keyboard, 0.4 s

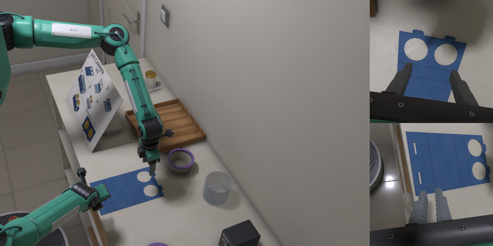R -190 1215 881, 17 82 54, 82 -42 38, 14. L -26 1204 1053, 0 100 0, 43 0 -90, 64. Base. Camera 1318, 7 67 74, 99 -10 0

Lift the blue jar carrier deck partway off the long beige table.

L> f69
